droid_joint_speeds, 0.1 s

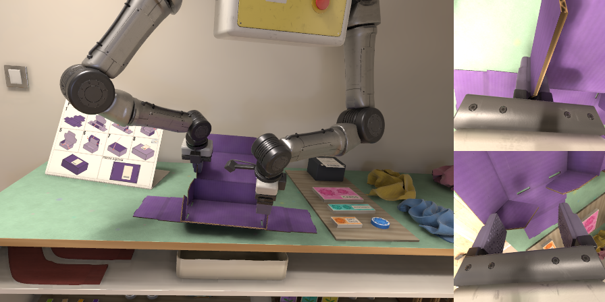R joints -12 10 -105 93 -37 -103 35, -72 12 105, 44 -17 -88, 83 -31 47, 76. L joints -15 40 -58 118 -13 -60 54, 179 158 106, 39 -14 -91, -31 -95 1, 3. Torso joints 753. Base. Camera -795 321 466, 92 -25 -29, -24 -97 7

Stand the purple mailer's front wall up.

[0.17, 0.23, 0.24, 0.43, 0.40, 0.17, -0.25, 0.20, -0.01, 0.01, 0.00, 0.00, 0.00, 0.00, 0.00, 1.00, -0.001, 0.000, 0.000, 0.00]
